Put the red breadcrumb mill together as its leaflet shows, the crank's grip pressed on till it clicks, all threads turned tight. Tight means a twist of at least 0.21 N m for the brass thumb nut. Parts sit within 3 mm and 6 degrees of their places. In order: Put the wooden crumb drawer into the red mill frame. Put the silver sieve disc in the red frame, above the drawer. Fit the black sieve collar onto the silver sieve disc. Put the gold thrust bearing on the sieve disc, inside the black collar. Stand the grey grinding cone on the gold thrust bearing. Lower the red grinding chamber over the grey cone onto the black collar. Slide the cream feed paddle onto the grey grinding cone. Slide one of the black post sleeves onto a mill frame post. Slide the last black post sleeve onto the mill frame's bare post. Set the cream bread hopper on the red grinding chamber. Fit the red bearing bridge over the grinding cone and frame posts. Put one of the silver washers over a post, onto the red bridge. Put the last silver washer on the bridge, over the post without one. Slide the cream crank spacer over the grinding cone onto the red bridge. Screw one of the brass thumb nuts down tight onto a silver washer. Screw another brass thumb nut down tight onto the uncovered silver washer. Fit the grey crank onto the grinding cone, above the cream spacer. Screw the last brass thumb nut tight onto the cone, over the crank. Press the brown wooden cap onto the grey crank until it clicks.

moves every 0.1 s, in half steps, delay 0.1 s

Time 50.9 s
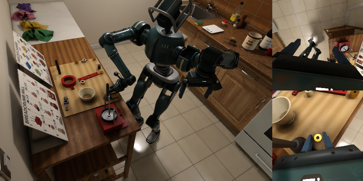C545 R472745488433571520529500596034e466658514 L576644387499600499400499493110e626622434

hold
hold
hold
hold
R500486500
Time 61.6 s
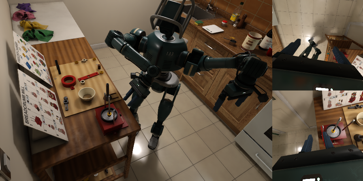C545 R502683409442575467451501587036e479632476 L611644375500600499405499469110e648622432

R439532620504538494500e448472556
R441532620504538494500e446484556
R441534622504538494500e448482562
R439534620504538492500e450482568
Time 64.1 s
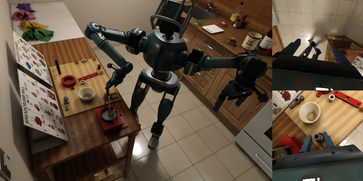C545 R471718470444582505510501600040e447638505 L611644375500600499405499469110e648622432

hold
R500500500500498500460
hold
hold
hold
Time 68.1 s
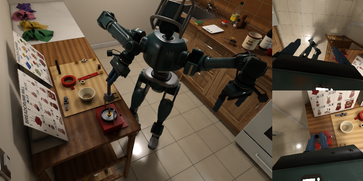C545 R479661419450582473453500588017e468617497 L611644374500600499405499469110e648622432

hold
hold
hold
hold
hold
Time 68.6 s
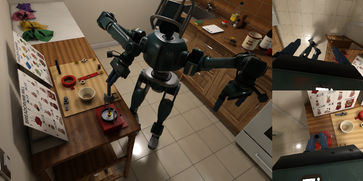C545 R479663419450582473453500588017e467617497 L611644375500600499405499469110e648622432

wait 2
R502510502
R502526502
R500542500
R500550500e496510492
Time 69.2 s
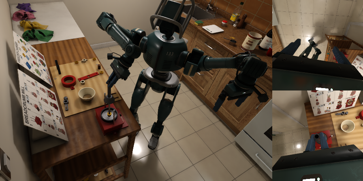C545 R480667419450582473453501588017e467618497 L611644375500600499405499469110e648622432

R500556502e496512492
R502554502e494516490
R502556502e494518488
R502554500
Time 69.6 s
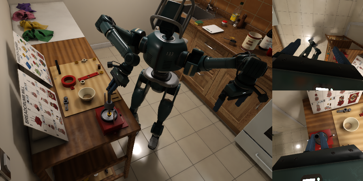C545 R479679419450582473453501588017e465621495 L611644375500600499405499469110e648622432

R502554502
R502554502
R500548502
R500540500
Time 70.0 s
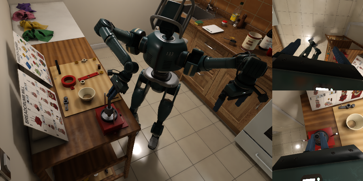C545 R479692419450582473453500588017e464626492 L611644375500600499405499469110e648622432

R502526500
R502516502
R502506502
hold
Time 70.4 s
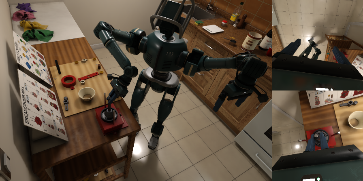C545 R479697419450582473453500588017e464628490 L611644375500600499405499469110e648622432

hold
R500502500500500500510
hold
hold
hold
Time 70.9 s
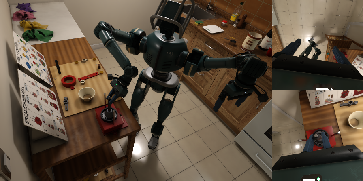C545 R480697419450582473453501588027e464629490 L611644375500600499405499469110e648622432

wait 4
R498502500
hold
hold
hold
R506488502
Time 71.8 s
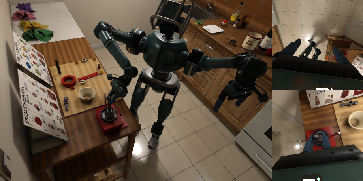C545 R479698419450582473453501588027e463629490 L611644375500600499405499469110e648622432

R514470506
R524444512
R526428520e512460522
R494444538500498500500e488468544
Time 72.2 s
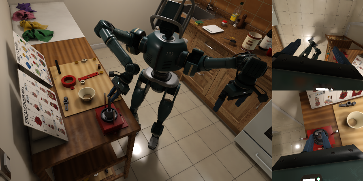C545 R482691420450582473453501588027e464626491 L611644375500600499405499469110e648622432

R454474556502498498500e458486566
R424512570502498498500
R414536576502498498507
R412546580
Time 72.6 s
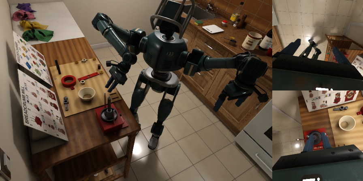C545 R475685431451583472452501588027e457622504 L611644375500600499405499469110e648622432

R412546582502498500512
R412548582500496498500e438562606
R412548580500496498509e443580612
R410548582502498498500e453598618
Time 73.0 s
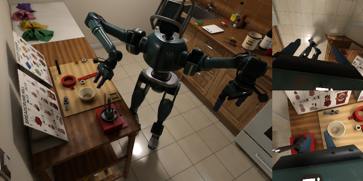C545 R456695448452583471450501586042e442633525 L611644375500600499405499469110e648622432

R412548580502498500510e471600618
R414548580502498500500e489600622
R412546580502498500509e507592620
R410546582502498498500
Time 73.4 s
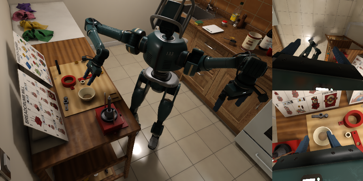C545 R437705465454584471448501585061e435654551 L611644375500600499405499469110e648622432

R412546580502498498509
R412548580
R412546580500498500510
R412546582500496500500e546552568
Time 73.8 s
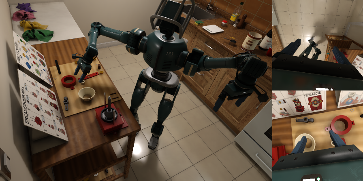C545 R417715482455585471446501584078e442670573 L611644375500600499405499469110e648622432

R416548578502496500509e540542552
R430554564
R450558546500500500514
R474552526500500500500
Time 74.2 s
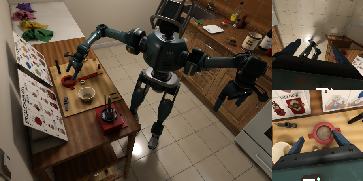C545 R399726498457585470444501583096e450678585 L611644375500600499405499469110e648622432

R492536508e498490500
R500520502e496486498
hold
hold
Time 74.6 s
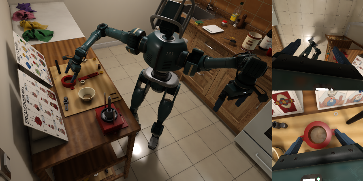C545 R396734502457585470444501583110e450677586 L611644375500600499405499469110e648622432

hold
hold
R500506496
R500514494
R500520496e492488492
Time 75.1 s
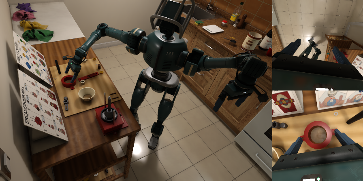C545 R396735501457585470444501583110e450676586 L611644375500600499405499469110e648622432

R502524500e494484496
R500522500
R500518500
hold
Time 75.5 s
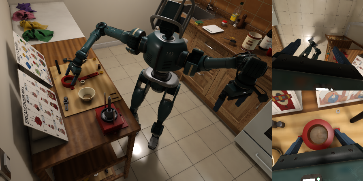C545 R396739501457585470444501583110e449674584 L611644375500600499405499469110e648622432

hold
hold
R500500500500500502460
R500500500500500502460
